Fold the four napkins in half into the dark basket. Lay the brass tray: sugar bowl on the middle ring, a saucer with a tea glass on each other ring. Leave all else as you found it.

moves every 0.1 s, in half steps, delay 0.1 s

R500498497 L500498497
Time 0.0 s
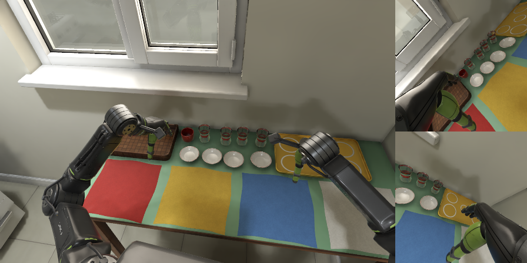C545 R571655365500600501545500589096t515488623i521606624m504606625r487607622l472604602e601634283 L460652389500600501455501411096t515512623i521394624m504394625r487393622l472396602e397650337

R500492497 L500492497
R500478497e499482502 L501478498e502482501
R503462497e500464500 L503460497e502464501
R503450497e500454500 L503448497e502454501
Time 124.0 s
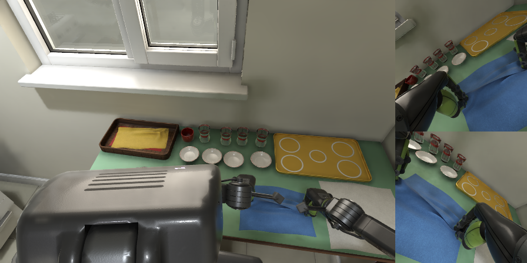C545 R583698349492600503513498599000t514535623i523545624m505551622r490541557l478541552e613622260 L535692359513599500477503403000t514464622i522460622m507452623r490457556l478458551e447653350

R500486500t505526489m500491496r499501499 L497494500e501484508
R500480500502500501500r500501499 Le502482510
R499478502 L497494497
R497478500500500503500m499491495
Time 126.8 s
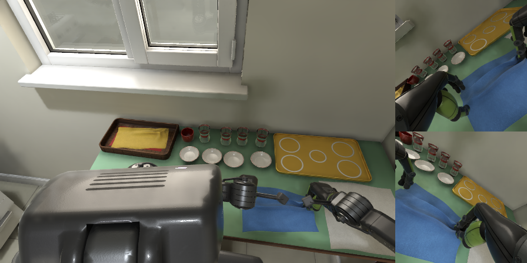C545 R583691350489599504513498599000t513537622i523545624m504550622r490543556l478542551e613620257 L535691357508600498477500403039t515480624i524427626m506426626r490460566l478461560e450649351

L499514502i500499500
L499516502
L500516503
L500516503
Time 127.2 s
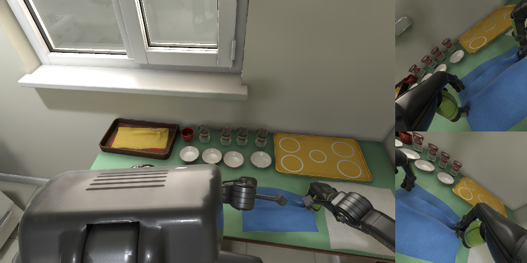C545 R583691350489599504513498599000t513537622i523545624m504550622r490543556l478542551e613620257 L535695358508600498477500403041t515481624i523425626m506425626r490460566l478461560e450651351

L500516500
L499512502
L499508502
hold
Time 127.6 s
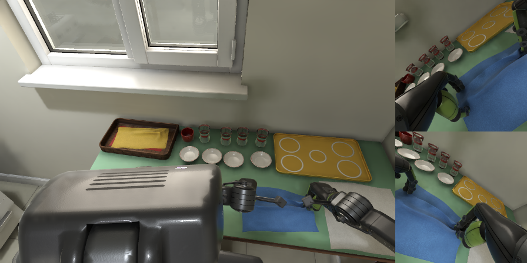C545 R583691350489599504513498599000t513537622i523545624m504550622r490543556l478542551e613620257 L536698359508600498477500403041t515481624i523425626m506425626r490460566l478461560e450652350

L498500499
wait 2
Lt500495500i500506500m500505500
hold
Lt500495500i500506500m500506500
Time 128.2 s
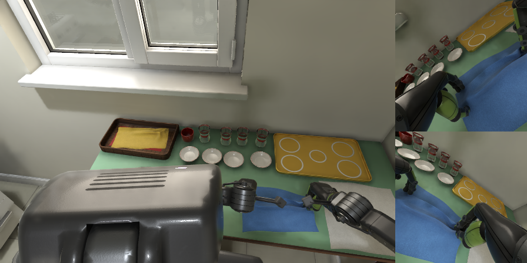C545 R583691350489599504513498599000t513537622i523545624m504550622r490543556l478542551e613620257 L536699359508600498477500403039t515480624i523426626m506426626r490460566l478461560e450653350

Lt500496500i500506500m500506500
Lt500496500i500506500m500506500
Lt500496500i500506500m500506500
Lt500496500i500506500m500506500
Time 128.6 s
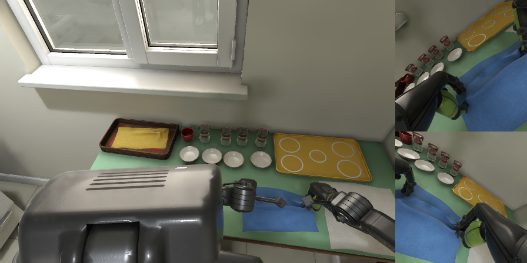C545 R583691350489599504513498599000t513537622i523545624m504550622r490543556l478542551e613620257 L536699359508600498477500403026t515474624i523434626m506433626r490460566l478461560e450653350

Lt500496500i500506499m500506499
Lt500496500i500507499m500506499
Lt500496500i500506500m500506500
Lt500495500m500505500
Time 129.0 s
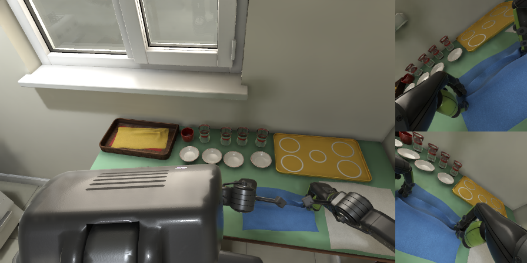C545 R583691350489599504513498599000t513537622i523545624m504550622r490543556l478542551e613620257 L536698359508600498477500403014t515470624i524442625m506440625r490460566l478461560e450653350

Lt500495500i500505500m500505500
Lt500495500i500506500m500506500
Lt500495500i500506499m500505500
Lt500495500i500506499m500506500
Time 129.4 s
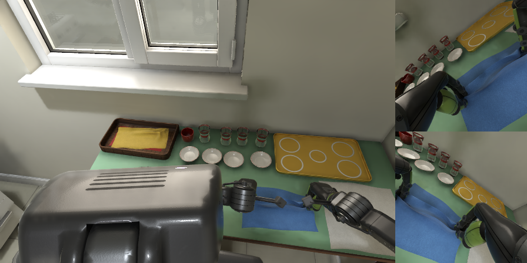C545 R583691350489599504513498599000t513537622i523545624m504550622r490543556l478542551e613620257 L536698359508600498477500403002t515464625i524448626m506446626r490460566l478461560e450653350

Lt500494500m500506500
Lt500493500
Lt501490497i498504498m500505497
Lt502477492i496509497m499511494r500500497l501500498
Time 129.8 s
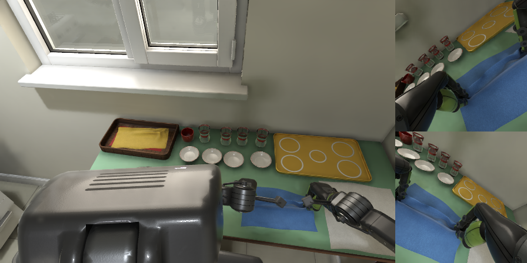C545 R583691350489599504513497599000t513537622i523545624m504550622r490543556l478542551e613620257 L536698359508600498477500403000t514464626i524452625m507450627r490460566l478461560e450652350

Lt504467485i495514494m497516490
Lt505463482i494515492m496517489r500500497l501500497
Lm496516490r500500497
Li495517492r500500497l501500498
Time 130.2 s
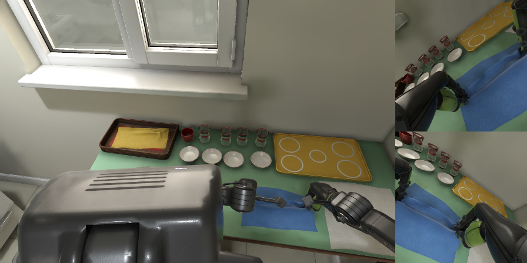C545 R583691350489599504513498599000t513537622i523545624m504550622r490543556l478542551e613620257 L536698358508600498476500403000t514462626i523451625m508451626r490460564l479461557e450652350

Lt505465483i494514493m497517490r500500497l500500498
Li494513494r500500497l500500498
Ll500500498
Lr500499497l500499498
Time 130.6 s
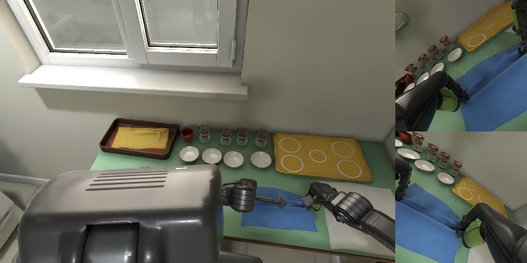C545 R583691350488599504513498599000t513537622i523545624m504550622r490543556l478542551e613620257 L536698358508600498477500403000t514461625i524454624m507451626r490460560l479461555e450653350

Ll500499498
R498496499
R498494499 L496494499r499499498l500499499
R498490499 L496488499501500498500l500499499
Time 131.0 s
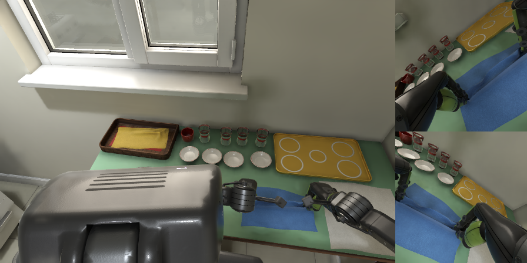C545 R583691350488599504513498599000t513537622i523545624m504550622r490543556l478542551e613620257 L536698359508600498477500403000t513461625i523454624m507451626r490459557l479460552e450653350

R498488499 L497480500i495514493e500488506
R498488499 L497476500r500498499l500499499e501484508
R500486497 L497476497500500497500
R500486497 L497474497
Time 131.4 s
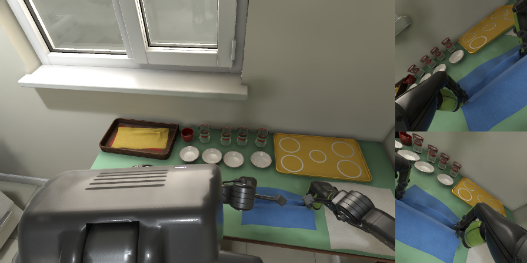C545 R583689350488599504513497599000t514537622i523545624m504550622r490543556l478542551e613619257 L536695359509600499477501403000t513461625i523454624m507452626r490458556l478459551e449651351

R498484499 L497472500501500498500
R498484499 L497470500
R498484499 L497472500501500498500e501480508
R498484499 L496472499501500496500e501474511
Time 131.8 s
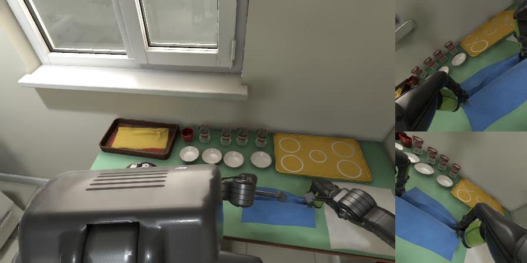C545 R583686350489599504513498599000t514537622i523545624m504550622r490543556l478542551e613618256 L536690359510599499477501403000t513461625i523454624m507451626r490457556l478458551e449649352

R498484499 L496474499e501474511
R498488499 L497478500e502478510
R498490499 L497482500e503484505
R498492499 L497484497
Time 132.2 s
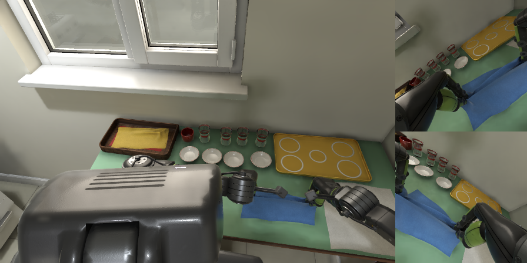C545 R583684350489599504513497599000t514537622i523545624m504550622r490543556l478542551e613618256 L535685359512599499477502403000t513461625i523454624m507451626r490457556l478458551e449643354

L497490497501502498500
R498496499
L497498500500500500500
hold
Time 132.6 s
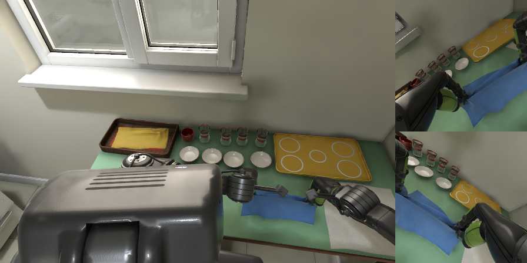C545 R583683350489599504513498599000t514537622i523545624m504550622r490543556l478542551e613617256 L536683359513599500476503403000t513461625i523454624m507451626r490457556l478458551e449642355

hold
R500490500503500500500 L497490500501500498500
R499482502 L499482502503500500500
R499474504503500500500 L499474504504500498500
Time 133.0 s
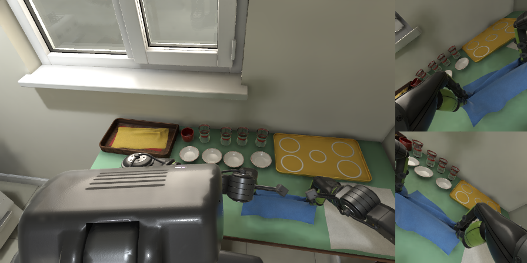C545 R583682350488599505513497599000t514537622i523545624m504550622r490543556l478542551e613617255 L536682359513599500477503403000t513461625i523454624m507451626r490457556l478458551e449642355

R499470507504500498500 L498470506504500498500e502470510
R499468507506500500500 L496468507506500500500e504456514
R499466507506500500500 L499466507506500500500e504462511
R499466507506500500500 L500466506504500498500
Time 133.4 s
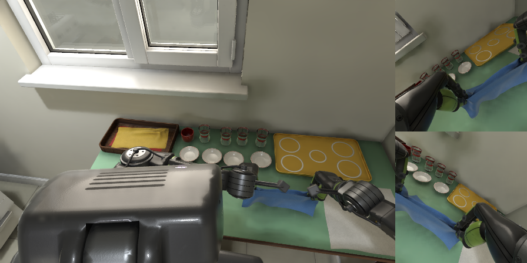C545 R583676352489599508513494599000t514537622i523545624m504550622r490543556l478542551e613616255 L536677361513599503477506403000t513461625i523454624m507451626r490457556l478458551e449636357

R499468507504500498500 L499468507504500498500
R499474504504500498500 L498474506504500498500e502480504
R497480503 L497480503504500498500e502476504
R499488502 L499488502e503484503
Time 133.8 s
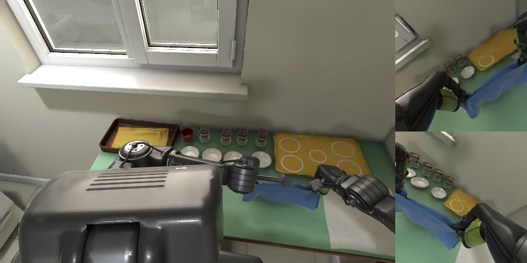C545 R583670354489599511513490599000t514537622i523545624m504550622r490543556l478542551e613616254 L536670363514599506477509403000t513461625i523455624m507451626r490457556l478458551e450632358

L498494499
R498498499
hold
hold
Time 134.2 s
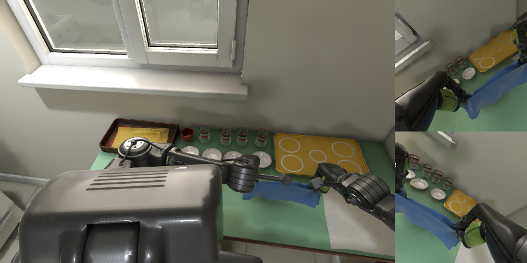C545 R583669354489599511513490599000t513537622i523545624m504550622r490543556l478542551e613616254 L536669363514599507477511403000t513461625i523455624m507451626r490457556l478458551e450629358

hold
hold
hold
hold
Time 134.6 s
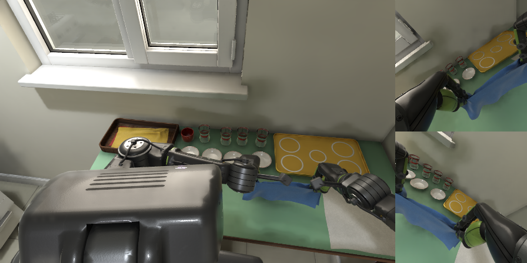C545 R583669354489599511513490599000t513537622i523545624m504550622r490543556l478542551e613616254 L536669363514599507477511403000t513461625i523455624m507451626r490457556l478458551e450629358

hold
hold
hold
hold
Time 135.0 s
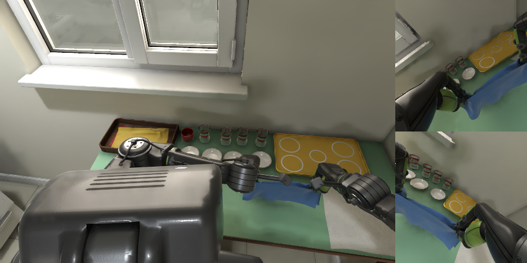C545 R583669354489599511513490599000t513537622i523545624m504550622r490543556l478542551e613616254 L536669363514599507477511403000t513461625i523455624m507451626r490457556l478458551e450630358

hold
R492488503 L492488503
R486478509 L486478509
R481470513 L480472514
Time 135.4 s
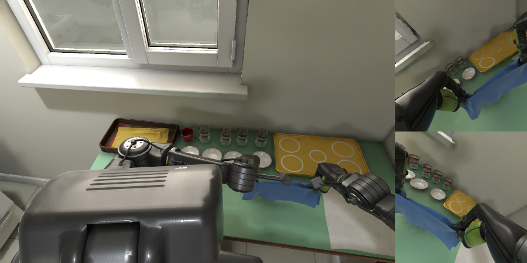C545 R583668354489599511513490599000t513537622i523545624m504550622r490543556l478542551e613616254 L536668363514599507477511403000t513461625i523455624m507451626r490457556l478458551e449629358

R478466516 L477468517
R477464517 L477464517
R480464517 L478466516
R482470514 L481470513
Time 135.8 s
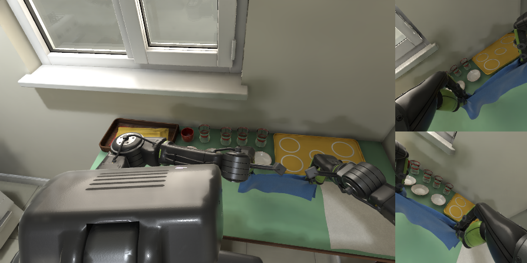C545 R579662358489599511513490599000t513537622i523545624m504550622r490543556l478542551e613617259 L532662367514599507477511403000t513461625i523455624m507451626r490457556l478458551e445626360

R485476511 L484476510
R490486505 L490486505
hold
hold
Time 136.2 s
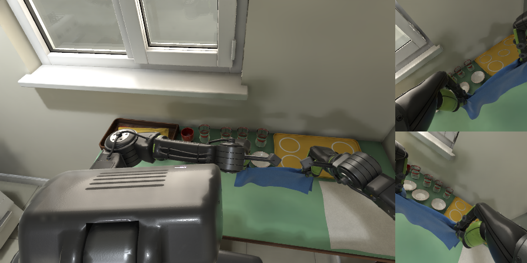C545 R576657361489599511513490599000t513537622i523545624m504550622r490543556l478542551e613618263 L529657369514599507477511403000t513461625i523455624m507451626r490457556l478458551e442624361

hold
hold
B500503500
B500512500
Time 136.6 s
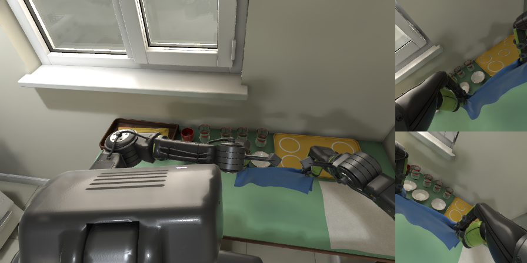C545 R576657361489599511513490599000t513537622i523545624m504550622r490543556l478542551e613618263 L529657369514599507477511403000t513461625i523455624m507451626r490457556l478458551e442624361

B500526500
R489494501501500498500 L489496501 B500540501
B500551501
R490494499 B500558501
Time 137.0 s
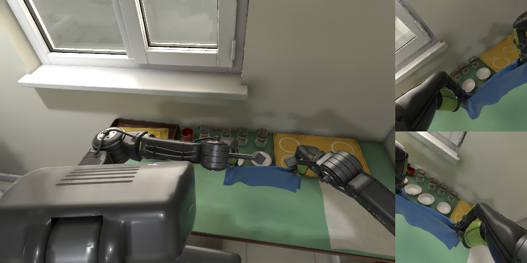C545 R564657363489599512513490599000t513537622i523545624m504550622r490543556l478542551e603619266 L517657372514599507477511403000t513461625i523455624m507451626r490457556l478458551e431624363

B500560501
B500557501
B500550500
B500540500
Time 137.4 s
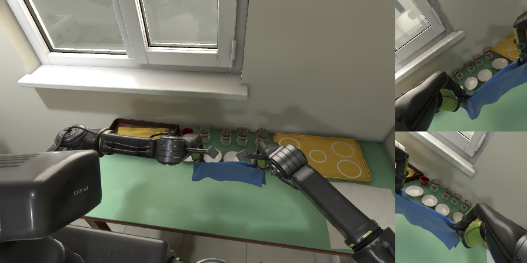C545 R537657368490599512513489599000t513537622i523545624m504550622r490543556l478542551e578618270 L490657377515599507478511403000t513461625i523455624m507451626r490457556l478458551e407624368

B500528500
B500514500
hold
hold
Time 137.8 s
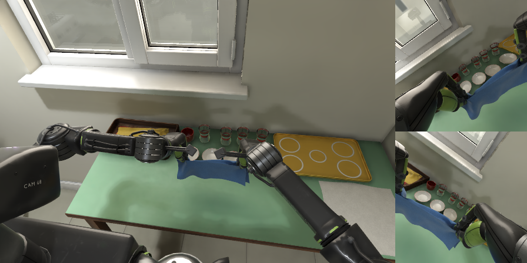C545 R527657370490599512513490599000t513537622i523545624m504550622r490543556l478542551e565618272 L480657379515599507478511403000t513461625i523455624m507451626r490457556l478458551e394624370

hold
hold
hold
hold
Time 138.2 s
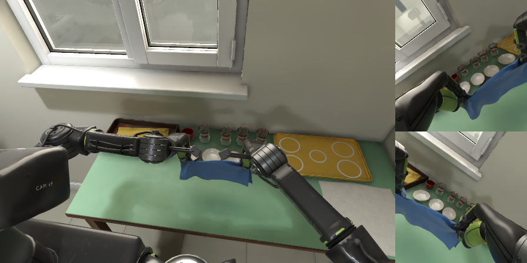C545 R529657370489599512513490599000t513537622i523545624m504550622r490543556l478542551e566618272 L482657378514599507477511403000t513461625i523455624m507451626r490457556l478458551e394624370

hold
hold
R500498497
hold
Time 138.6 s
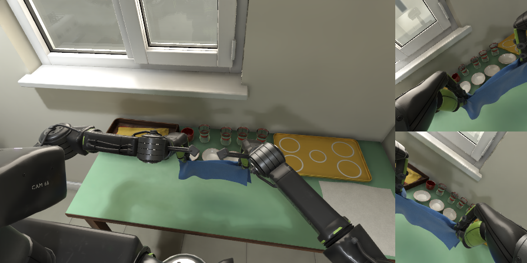C545 R528657370489599512513489599000t513537622i523545624m504550622r490543556l478542551e566618273 L481657378514599507477511403000t513461625i523455624m507451626r490457556l478458551e394624370

R492496501 L492498501
R486496504 L486498504
R479498506 L479498506
R471498509 L471496509
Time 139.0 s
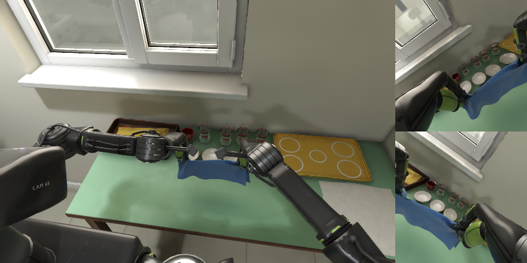C545 R527657370489599512513490599000t513537622i523545624m504550622r490543556l478542551e566619274 L479657379514599507478511403000t513461625i523455624m507451626r490457556l478458551e393624370

R461498511 L461496511
R453496514 L453498514
R444498518 L444498518
R439498521 L439498521
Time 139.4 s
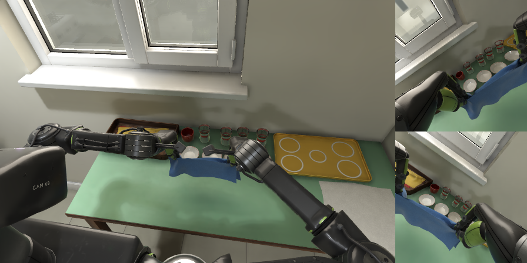C545 R518657374489599512513489599000t513537622i523545624m504550622r490543556l478542551e565621281 L471657382515599508477511403000t513461625i523455624m507451626r490457556l478458551e385625371

R435498523 L434498524e431494500
R429498523 L428498525
R425498525 L425498525
R421498526 L421498526
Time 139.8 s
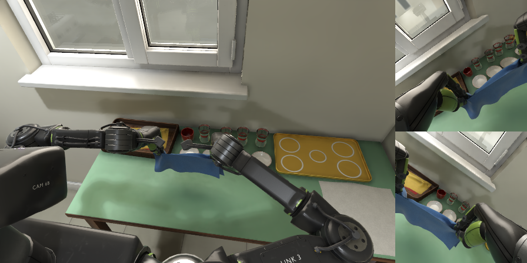C545 R504657379489599512513489599000t513537622i523545624m504550622r490543556l478542551e562626295 L456657388515599508477511403000t513461625i523455624m507451626r490457556l478458551e370625371

R420498528 L420498528
R417498528 L418498529500502500500
R417498528 L417498531e417494470
R417498528 L415498530e418490466
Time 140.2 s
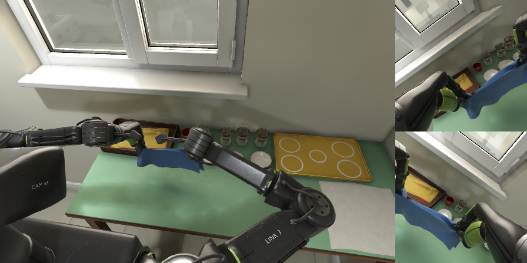C545 R486657386489599512513490599000t513537622i523545624m504550622r490543556l478542551e553630313 L439657395515599507477511403000t513461625i523455624m507451626r490457556l478458551e352626367

R418496529501500498500 L415496530
R420498528 L418498529
R422498528 L421498529
R425498528 L425498528
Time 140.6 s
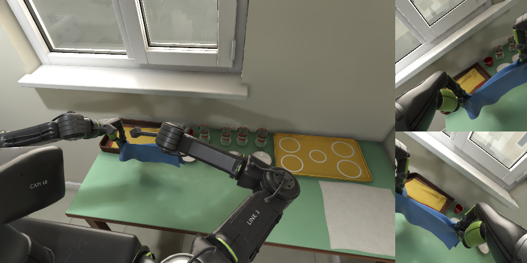C545 R468657393489599512513490599000t513537622i523545624m504550622r490543556l478542551e540631329 L421657401515599507477511403000t513461625i523455624m507451626r490457556l478458551e335624358

R429498526 L429498526
R435498523 L434498524
R442498521 L439498521
R446496519 L446496519
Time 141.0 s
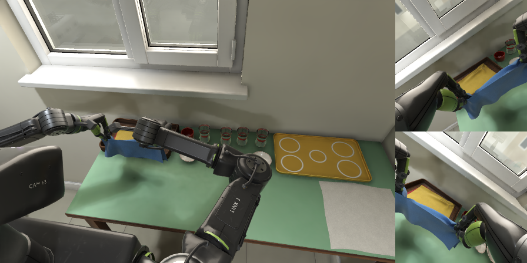C545 R453657399489599512513490599000t513537622i523545624m504550622r490543556l478542551e526631340 L406657408515599507477511403000t513461625i523455624m507451626r490457556l478458551e324624350

R454498516 L454496516e474486475
R463498512 L461498514e480486480
R472498510 L469496510e485494484
R479498508 L478496507e491500489
